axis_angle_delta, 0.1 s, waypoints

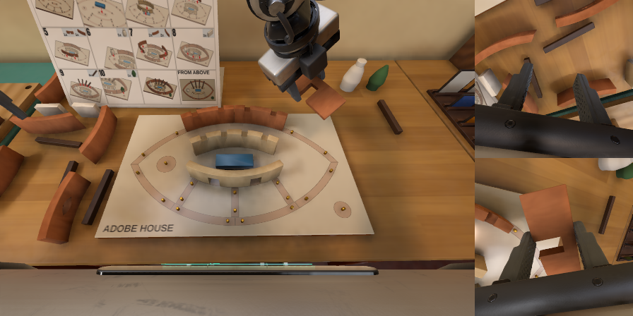R 429 -137 136, 28 -47 -84, 43 -72 55, 47. L 300 361 166, 0 0 -100, -82 57 0, 50. Base. Head 0 58. Camera 109 0 373, 53 0 -85, 0 -100 0

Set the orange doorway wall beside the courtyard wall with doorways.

right position: -0.6 0.9 0.2; rotation: -0.05 -0.01 1.00 10.9; gripper: 3.7
left position: 0.0 -0.4 0.0; rotation: 0.24 0.23 0.94 1.1; gripper: 3.4
base: 0.0 0.0 0.0
